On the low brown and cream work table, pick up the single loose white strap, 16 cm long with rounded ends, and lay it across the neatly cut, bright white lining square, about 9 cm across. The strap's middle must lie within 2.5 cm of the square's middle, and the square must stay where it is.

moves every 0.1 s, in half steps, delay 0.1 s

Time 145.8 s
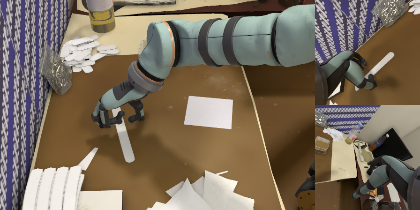C543 R553580456500600500428500569081t513490603i518589604m503590605e630548483 L479637383500600500597500525020t513483591i514438592m505463562e558560352

hold
L504508498
L506516496
L504518498
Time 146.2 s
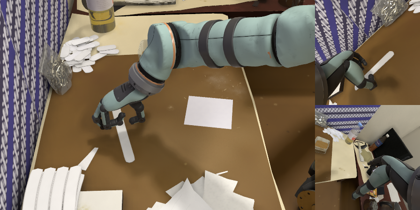C543 R553580456500600500428500569081t513490603i518589604m503590605e630548483 L480638382500600500597500525020t513483591i514438592m505463562e558560352

L502516498
L502516498
L500512500
L500506500
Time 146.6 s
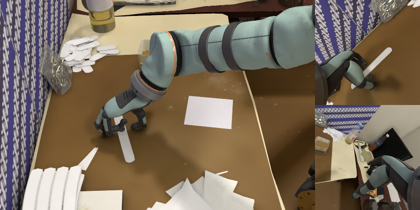C543 R553580456500600500428500569081t513490603i518589604m503590605e630548483 L480641382500600500597500525020t513483591i514439591m505463562e557560353

hold
R500502500 Li500499501
hold
Lt501497500i500502501
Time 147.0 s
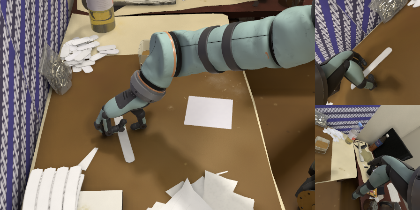C543 R553580456500600500428500569081t513490603i518589604m503590605e630548483 L480641382500600500597500525020t513483590i514439591m505463562e556560353

Lt501495500i500504501
L502504500
Li500505500
Lt500498500i500505500
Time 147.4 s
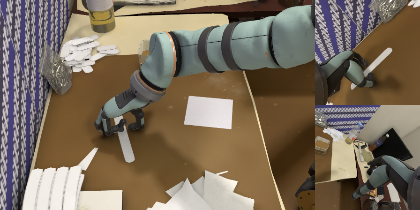C543 R553580456500600500428500569081t513490603i518589604m503590605e630548483 L480641382500600500597500525014t514479590i514442591m505463562e556560353

hold
Lt500498500i500504501
L502504500t500497500i500504501
Li500504501
